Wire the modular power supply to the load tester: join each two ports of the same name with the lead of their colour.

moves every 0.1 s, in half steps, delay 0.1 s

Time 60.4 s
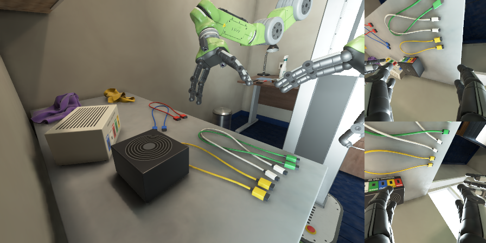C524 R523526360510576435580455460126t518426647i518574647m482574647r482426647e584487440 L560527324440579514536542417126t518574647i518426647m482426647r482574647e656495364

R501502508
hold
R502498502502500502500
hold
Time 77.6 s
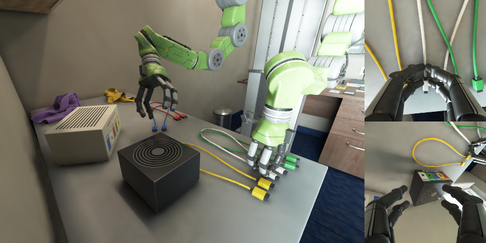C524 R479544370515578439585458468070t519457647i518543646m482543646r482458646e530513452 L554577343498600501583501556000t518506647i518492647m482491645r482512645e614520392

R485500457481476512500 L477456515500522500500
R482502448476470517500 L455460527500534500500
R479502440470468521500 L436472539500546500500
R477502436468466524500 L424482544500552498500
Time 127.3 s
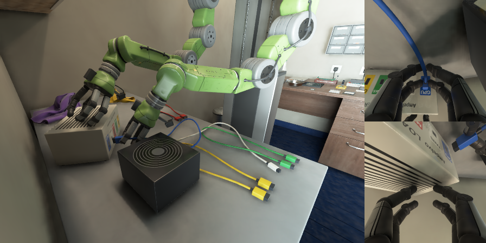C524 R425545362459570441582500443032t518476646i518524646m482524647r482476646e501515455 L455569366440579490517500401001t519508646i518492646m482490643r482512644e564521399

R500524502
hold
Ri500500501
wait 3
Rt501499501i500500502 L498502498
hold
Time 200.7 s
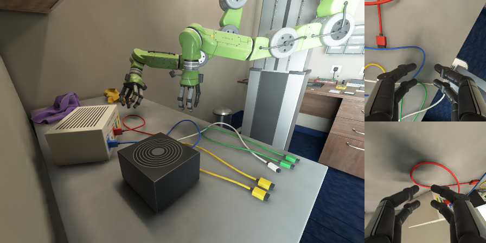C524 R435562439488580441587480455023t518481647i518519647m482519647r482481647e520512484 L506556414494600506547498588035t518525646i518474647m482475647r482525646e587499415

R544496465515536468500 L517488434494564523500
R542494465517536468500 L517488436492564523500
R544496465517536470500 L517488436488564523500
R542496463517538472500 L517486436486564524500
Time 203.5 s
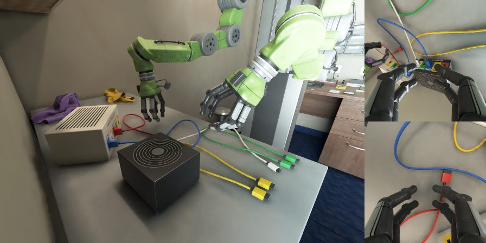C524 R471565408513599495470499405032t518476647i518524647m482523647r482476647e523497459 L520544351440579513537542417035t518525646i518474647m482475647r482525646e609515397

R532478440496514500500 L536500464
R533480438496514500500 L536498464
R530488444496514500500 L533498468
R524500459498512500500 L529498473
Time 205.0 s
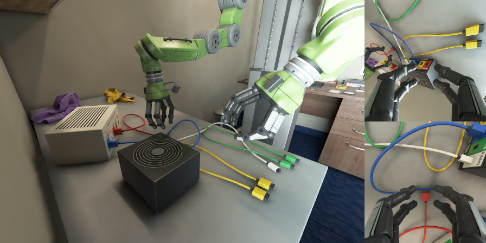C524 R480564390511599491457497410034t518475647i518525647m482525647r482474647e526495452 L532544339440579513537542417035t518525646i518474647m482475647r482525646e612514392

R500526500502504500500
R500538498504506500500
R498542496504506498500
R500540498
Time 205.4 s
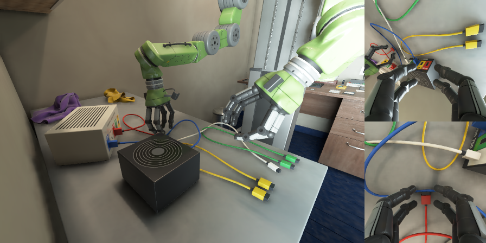C524 R480570390512599493454499411034t518475647i518525647m482525647r482474647e525496451 L532544339440579513537542417035t518525646i518474647m482475647r482525646e612514392

R500530500500502500500
R502520502
R502512502 L502498504
hold
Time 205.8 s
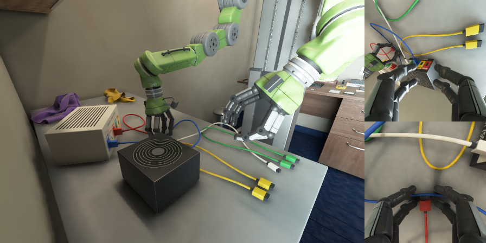C524 R479576389512599493453500412034t518475647i518525647m482525647r482474647e523497449 L532544339440579513537542417035t518525646i518474647m482475647r482526646e612514392

R502506504r500501500
hold
hold
Rt500506500i500495500m500495500r500505500 Lt500496501i500504500m500503500r500496501
Lt500493498i500512497m500511497r500490498
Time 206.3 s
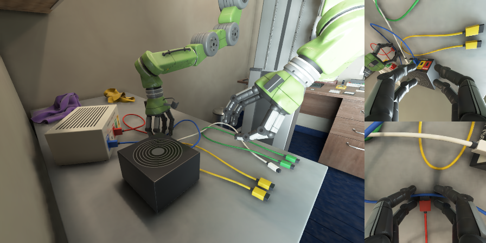C524 R479576389512599493453499412034t518475647i518525647m482525647r482474646e523498449 L532544339440579513537542417035t518525646i518474647m482475647r482525646e612514392

Rt500506500i500495500m500495500 Lt500499500i500502500m500502500r500499500
Rt500506500i500495500m500495500r500504500 Lt500495498i500507498m500506498r500494498
Rt500506500i500495500m500495500r500504500 Lt500501501i500497501m500497501r500502501
Rt500506500i500495500m500495500
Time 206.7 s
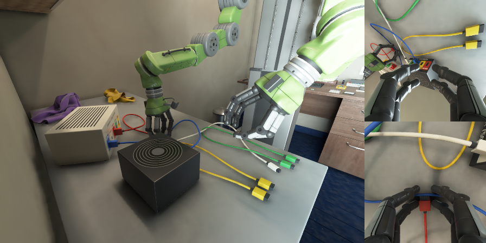C524 R479576389512599493453499412019t518483647i518519647m482520646r482479646e523498449 L532544339440579513537542417022t518520645i518482646m482482645r482519645e612514392

Rt500506500i500495500m500495500r500504501
Rt500506500i500495500m500501500r500499500
R502506504t500506500i500495500m500501500r500499500
Rt500506500i500495500
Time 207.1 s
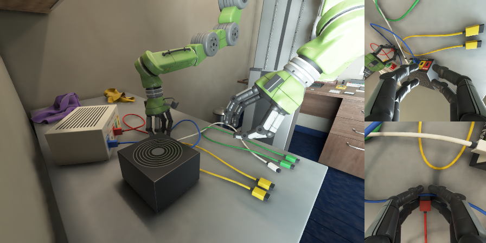C524 R479576389512599493453499412006t518491647i518513647m482519647r482480646e523498449 L532544339440579513537542417027t518521647i518479646m482479646r482521646e612514392

Ri500495500
Ri500495500
Ri500494500
Rt500509495i500488494m500489496r500511497
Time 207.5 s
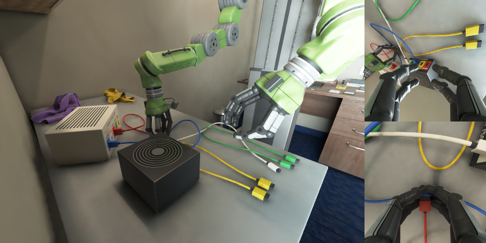C524 R479576389512599493453499412000t518495647i518509647m482519646r482479646e523498449 L532544339440579513537542417027t518521647i518479646m482479646r482521646e612514392

R502496504500502500500t500505497i500495497m500495499r500504499
R502482504500504498500t500505498r500504499
R504458500498510498500
R506434495498514498500
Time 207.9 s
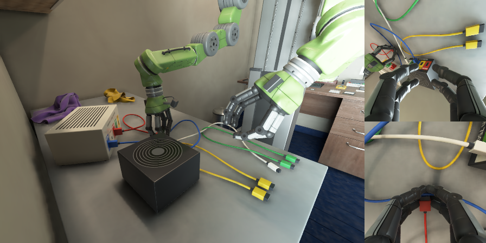C524 R479574389512599493451500413000t518496647i518508647m482518646r482480646e524497449 L532544339440579513537542417027t518521647i518479646m482479646r482521646e612514392

R509416489500518498500e504474500
R514402482500522496500t500503498 Le498504498
R516396478499524494500
R515394474499524494500
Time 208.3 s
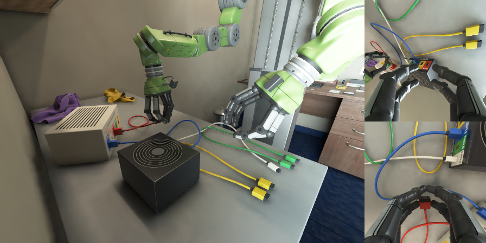C524 R481555386512599489438499421000t518496646i518509647m482518646r482480646e525492450 L532544339440579513537542417027t518521647i518479646m482479646r482521646e612515392

R517396472499526494500i500496498
R519398470497530492500e496454484
R522414463497538490500e498466482
R525444457499546488500e498476480
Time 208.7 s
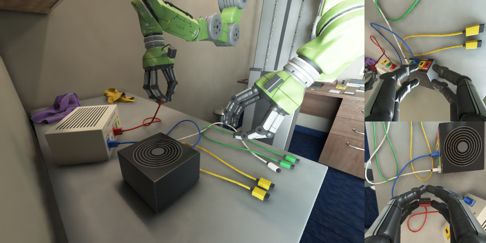C524 R485534380514598485423501436000t518496646i518509647m482518646r482480646e526482448 L532544339440579513537542417027t518521647i518479646m482479646r482521646e612515392

R527474455499550488500e500490480
R527490453496552486500e502498482
R527498453496554484500e504498483 L500496502502498502500
R527498453498552484500e504496483 L501494506507492507500
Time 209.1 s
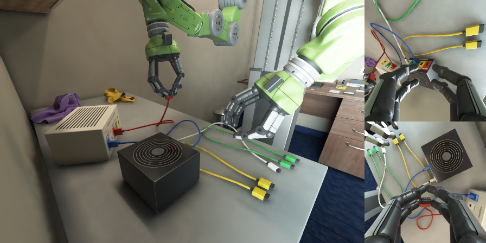C524 R490529369516596478406509468000t518496646i518509646m482518646r482480646e527479445 L532544339440579513537542417027t518521647i518479646m482479646r482521646e612515392

R527500455498552484500t500502498e504506483 L503492510511486513500e507502505
R527498455496552482500e504506483 L503488512516480518500e521512522
R529498455496550482500t500502499i500496498e504500485 L504484516521476522500e525516527
R527498455498550482500t500503499e504496485 L504484518527474525500
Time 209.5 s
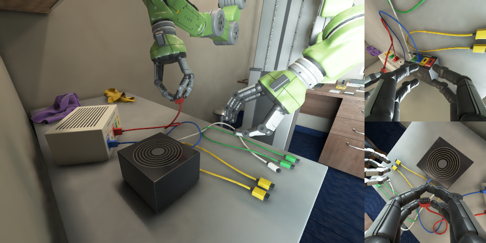C524 R496529358518594470402521506000t518496646i518508646m482518646r482480646e528479441 L532542340430570513541554426027t518521647i518479646m482479646r482521646e614516395

R527502455498550480500e504504481 L502482518529474529500e514506515
R527512455498550478500e503506490 L502482518532474531500e526516535
R525520457498548478500e504518483 L500486516529476529500e517512522
R524528461500544480500 L496488517527480525500
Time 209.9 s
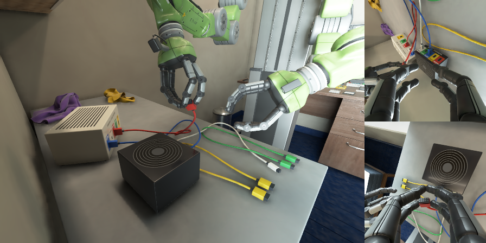C524 R502531348520591463415535540000t518496646i518508646m482517646r482480646e529479438 L532538344415552512540576449027t518521647i518479646m482479646r482521646e620519402

R520532466500536482500 L488494515522484520500
R517528472498530486500 L477504513516490514500
R512522481499524488500i500497499 L471508509511496509500
R509516487499516492500t500502499 L475508507505498506500
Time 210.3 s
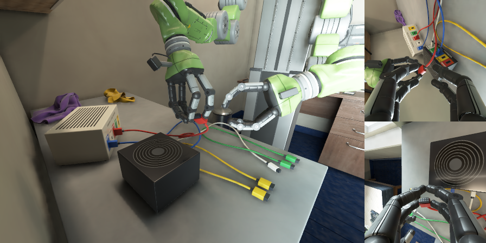C524 R506537340521588458433544560000t518496646i518508646m482518646r482480646e530482435 L528537346408539510534587464027t518521647i518479646m482479646r482521646e623521407

R505508493498510496500 L485506506
R504504500
L500498504500500500500
hold
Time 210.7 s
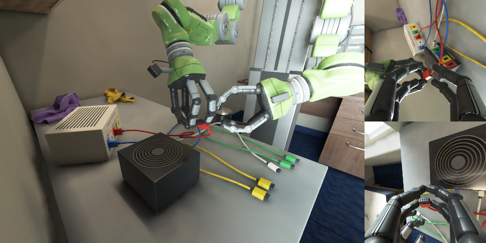C524 R507539339521587456439547564000t518496646i518509646m482518646r482480646e531483434 L525538346408538510532588466027t518521647i518479646m482479646r482521646e622522407

L500498502
R500498502500500498500
hold
R500498502500500500500 L498498502
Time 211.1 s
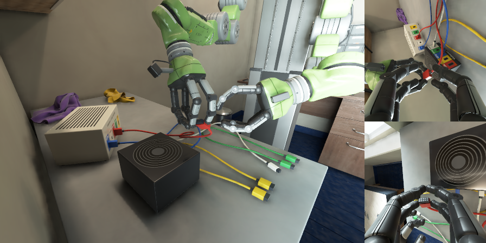C524 R507539339522587456439547563000t518496646i518509646m482518646r482480646e530483434 L525538346408538510532588466027t518521647i518479646m482479646r482521646e622522406

hold
L500498502
hold
hold
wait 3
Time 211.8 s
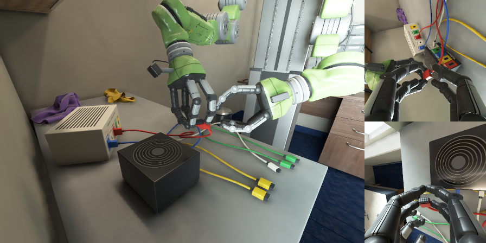C524 R507539339522587456439547563000t518496646i518509646m482518646r482480646e530483434 L524538346408538510532588466027t518521647i518479646m482479646r482521646e622522406

hold
hold
Rt500503499
hold
hold
hold
hold
hold
hold
Rt500502499
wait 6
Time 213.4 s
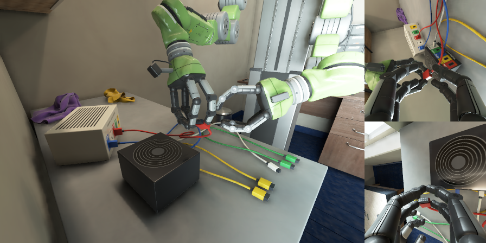C524 R507539339522587456439547563000t518496646i518509646m482518646r482480646e530483434 L524538346408538510532588466027t518521647i518479646m482479646r482521646e622522406

hold
hold
hold
hold
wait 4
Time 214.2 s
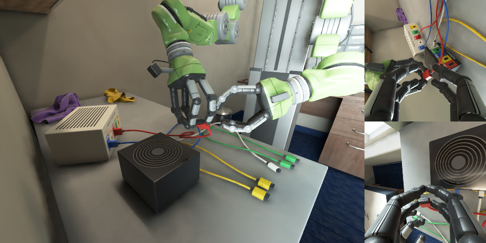C524 R507539339522587456439547563000t518496646i518509646m482518646r482480646e530483434 L524538346408538510532588466027t518521647i518479646m482479646r482521646e622522406

hold
L500502500495502507500
L498508500489506513500
L498514498484510520500
L496516496479512526500
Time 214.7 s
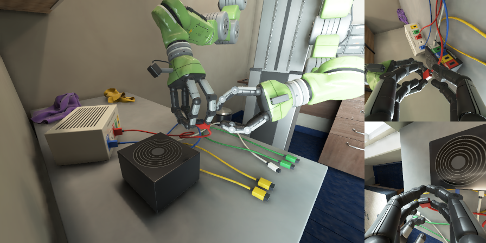C524 R507539339522587456439547563000t518496646i518509646m482518646r482480646e530483434 L524539346406534510528588462027t518521647i518479646m482479646r482521646e622522406

L493520495475514531500
Rr500505499 L493522495472512535500
L493524495470510537500
L493524495470508537500
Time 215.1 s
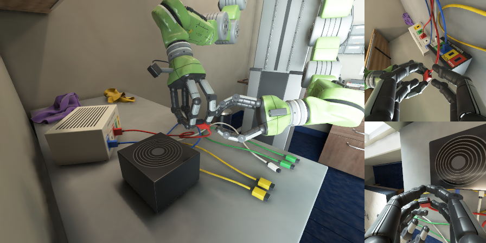C524 R507539339521587456439547563000t518496646i518509646m482518646r482479646e530483434 L523543345402515515504584445027t518521647i518479646m482479646r482521646e621525403

L491520495471506533500
L490518497475504529500
L482510502482502522500
L473504507489500513500
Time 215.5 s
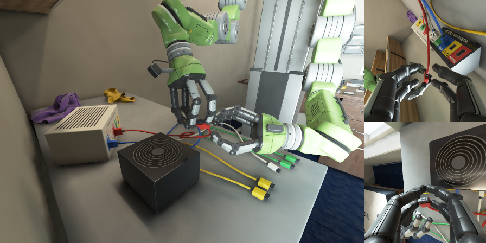C524 R507539338521587456439547563000t518496646i518509646m482518646r482479646e530483434 L521547343402494519482569430027t518521647i518479646m482479646r482521646e617526396

L471498509494500505500
L479496508
L489496505
hold
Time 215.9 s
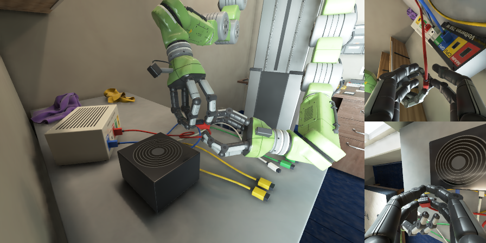C524 R507539339522587456439547563000t518496646i518509646m482518646r482479646e530483434 L515547344403489520477564427027t518521647i518479646m482479646r482521646e614525393

hold
hold
hold
hold
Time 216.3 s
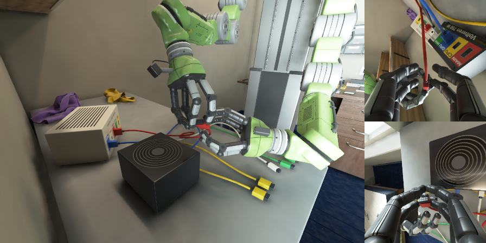C524 R507539339522587456439547563000t518496646i518509646m482518646r482479646e530483434 L515547344403489520478564427027t518521647i518479646m482479646r482521646e614525393

hold
hold
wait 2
Lt500487500i500509501m500514497r500487498
Lm500518493r500482493
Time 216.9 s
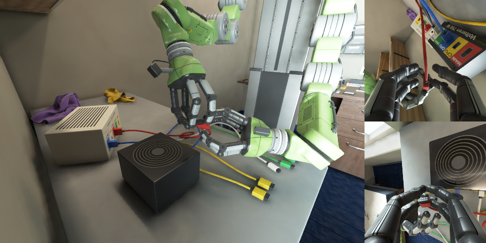C524 R507539339522587456439547563000t518496646i518509646m482518646r482479646e530483434 L515547344403489520478564427027t518521647i518479646m482479646r482521646e614525393

Li500510500m500518493r500482493
Li500508499m500517492r500483492
Lm500517492r500483492
hold
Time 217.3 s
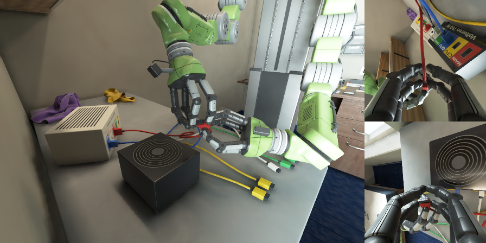C524 R507539339522587456439547563000t518496646i518509646m482518646r482479646e530483434 L515547344403489520478564427004t518509647i518489647m482489643r482512644e613525393

Lm500516492
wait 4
L504498504
hold
hold
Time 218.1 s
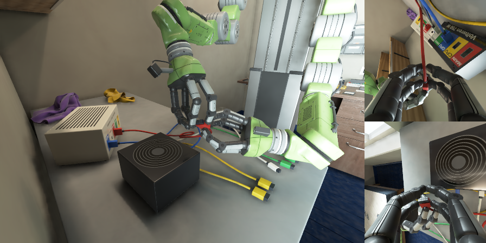C524 R507539339522587456439547564000t518496646i518509646m482518646r482479646e530483434 L515547344403489520478564427000t518508647i518492647m482490643r482512644e614525393

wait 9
Rt500497500i500501499m500498499r500503499
Rt500486501i500511501m500504500r500498500
Rt500478500i500518500m500507500r500495500
Ri500516501m500508500r500495500
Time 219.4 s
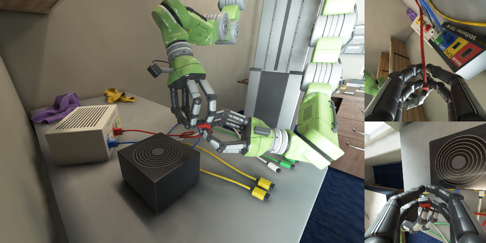C524 R507539339522587456439547564004t518491646i518511646m482519646r482478646e530483434 L515547345403489520478564427000t518508647i518492647m482490643r482512644e614525393

Rt500490500m500505500r500496500
Rt500497500r500499500
hold
R500496504
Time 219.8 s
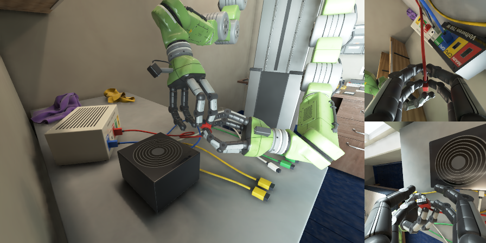C524 R507539339522587456439547564037t518473646i518527647m482526646r482474647e530483434 L515547345403489520478564427000t518508647i518492647m482490643r482512644e614525393

R497484510t500501500
R494470517498498502500i500499500
R486462518491488511500
R479466514484478520500
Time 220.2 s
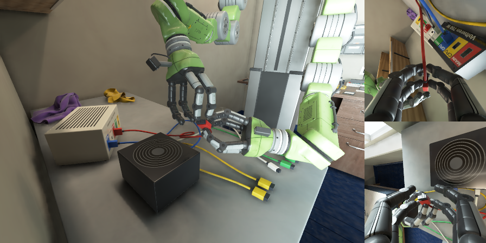C524 R506535340521587455437547562037t518474646i518526647m482526646r482474647e531482436 L515547344403489520478564427000t518508647i518492647m482490643r482512644e614525393

R478492498477468529500
R479522478472460537500
R480540468471458545500 L500502504497496494500
R480542466471460547500 L503506506494490485500
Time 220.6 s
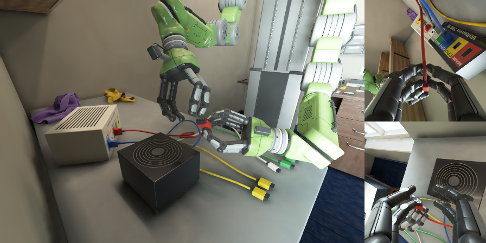C524 R501535338514582445414538535036t518474646i518526647m482526646r482474647e531487439 L515547345403490520478564426000t518508647i518492647m482490643r482512644e614525393

R482540468473462547500 L507512513491484475500
R485536473477466545500 L510514517488480467500
R488536479480474536500 L510516519487476459500
R490538485485482530500 L510516517485472455500
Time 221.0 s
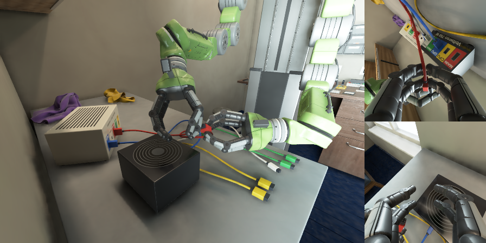C524 R497544330504575434401511505036t518474646i518526647m482526646r482474647e532496440 L516551346401511508501561421000t518508647i518492647m482490643r482512644e619527403

R495536492490490519500 L510518517485472453500
R500530498495496509500 L510520517485474451500
R500522500 L510520517485474451500
R500516502 L508522517485476451500
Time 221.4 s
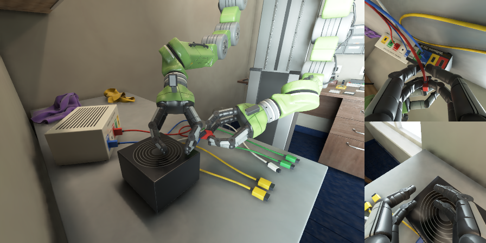C524 R495551329501571430400500498036t518474646i518526647m482526646r482474647e533500440 L518556349411544486536546419000t518508647i518492647m482490643r482512644e626525414

R502518504 L508522517487476451500
R502528504 L508522515487476451500
R502530504 L505522510487476453500
Rm500500501r500500501 L500526504489480455500
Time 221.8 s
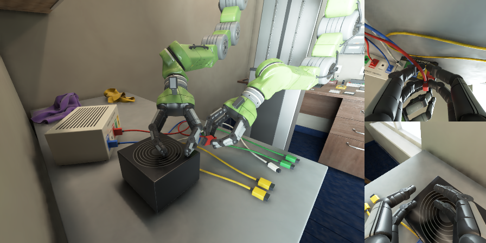C524 R495551328501570428400499499036t518474646i518526647m482526646r482474646e532501440 L521561353435568467561521424000t518508647i518492647m482490643r482512644e626522416

L491532493492484465500
Rr500500502 L484536486495488474500
R502530504 L484534484498492484500
Rr500501502 L487524487
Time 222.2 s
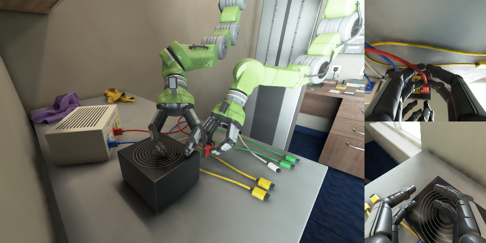C524 R495551328501570428400499499036t518474646i518526647m482525646r482473646e532501440 L519568351456579457572502430000t518508647i518492647m482490643r482512644e617520412

L495514492500500498500
hold
Rm500502502r500502502
hold
L498500498
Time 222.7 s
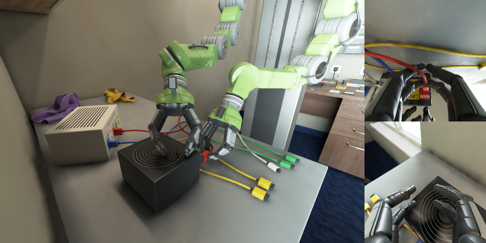C524 R495551328501570428400500498036t518474646i518526647m482525647r482473646e532501440 L518571350458579456572500431000t518508647i518492647m482490643r482512644e614520410

Rm500502501
hold
hold
Rm500503501
hold
Rr500502501
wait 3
Rm500503500
hold
Rm500503501
R502530502502500502500m500503501
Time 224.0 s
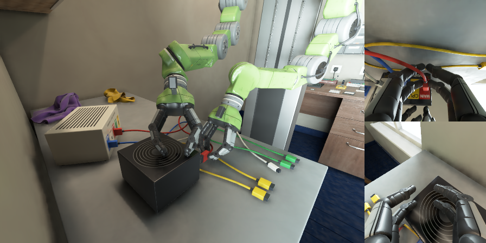C524 R495551328501570428400500498036t518474646i518526647m482526646r482474646e532501440 L518570350458579456572500431000t518508647i518492647m482490643r482512644e614520410

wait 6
Rr500501501
hold
hold
hold
hold
Rr500500502
hold
L497502494502502496500
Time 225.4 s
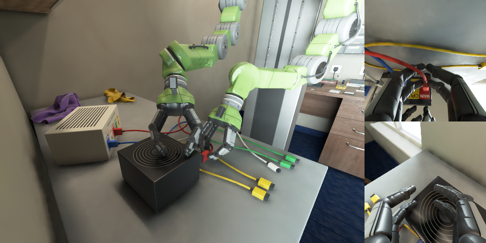C524 R495551328501570428400500498036t518474646i518526647m482526646r482474646e532501440 L518570350458579456572500431000t518508647i518492647m482490643r482512644e614520410

L495502490503506494500
L493502489503508494500
L493502491503506494500
Rm500503502 L493502493503506494500
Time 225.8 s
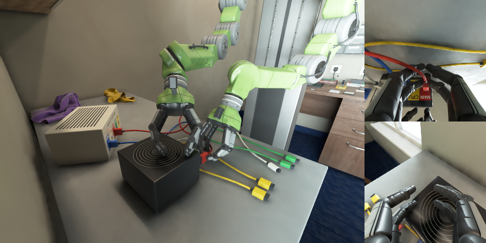C524 R495551328501570428400500498036t518474646i518526647m482526646r482474646e532501440 L517571348459582459569499428000t518508647i518492647m482490643r482512644e612520409

L493502491501506494500
L493502491
L495502492
R502532502 L495502492
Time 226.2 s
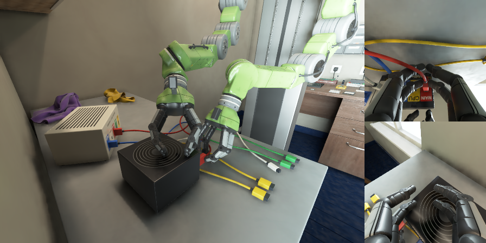C524 R495551328501570428400500498036t518474646i518526647m482525647r482474647e532501440 L516571347461583461567497426000t518508647i518492647m482490643r482512644e609519407

L493502493
Rm500504501 L493502493
L493502493
R502532504 L493502493
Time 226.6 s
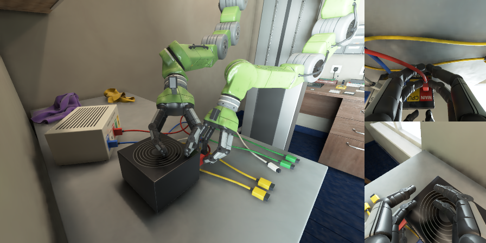C524 R495551328501570428400499498036t518474646i518526647m482525647r482474647e532501440 L515571346461583461567497426000t518508647i518492647m482490643r482512644e608518406

L493500491
R504532504 L491498489
R505532506 L489498489
R505532506 L487498487
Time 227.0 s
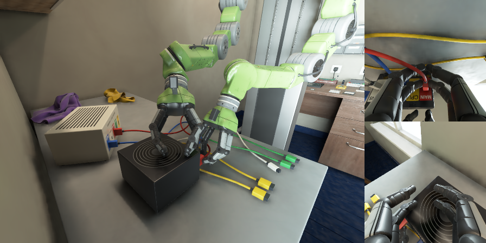C524 R496551329501569428400499499036t518474646i518526647m482527647r482475647e532501440 L514571345461583461567497426000t518508647i518492647m482490643r482512644e607518406

R505532508m500502500r500498501 L486498485
L486498485
Rm500501500r500496501 L489502491
L493500495
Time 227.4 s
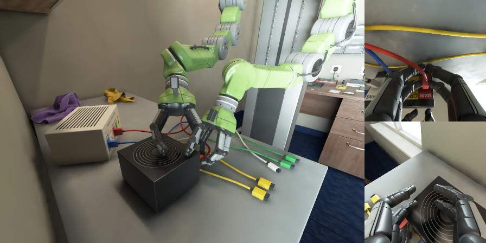C524 R496551329500569428400499499036t518474646i518526647m482528647r482476646e533501440 L513570343461583461567497426000t518508647i518492647m482489643r482512643e605517405

Rm500500501r500496502
Rr500495502
Rm500499500
Rm500499500r500495502
Rr500494502
Rm500499500
hold
Rm500498500r500493502
